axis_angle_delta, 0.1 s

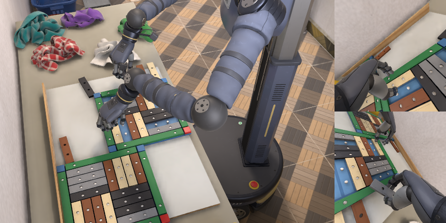R 490 3 815, -1 -2 -100, 64 77 -2, 22, tips 15 28 124, 24 65 125, 6 65 125, -10 43 56, -22 42 51. L 520 259 807, -8 -3 -100, -95 -28 9, 39, tips 15 -21 124, 24 -75 126, 7 -75 126, -10 -40 66, -22 -39 60. Base. Camera 363 1127 1810, -2 -68 -74, -100 3 0

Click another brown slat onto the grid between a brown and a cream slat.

right position: 0.6 1.4 0.0; rotation: 0.00 0.00 1.00 9.0; gripper: 0.8; thumb: 0.2 2.3 -0.8; index: -0.2 -1.2 -0.4; middle: -0.1 -1.3 -0.5; ring: 0.0 0.0 0.0; little: 0.0 0.0 0.0
left position: 2.9 1.2 0.2; rotation: 0.19 -0.96 0.22 2.0; gripper: 3.7; thumb: 0.0 0.0 0.0; index: 0.0 0.2 -0.1; middle: -0.1 0.3 -0.2; ring: 0.0 0.0 0.0; little: 0.1 0.0 -0.1
base: 0.0 0.0 0.0
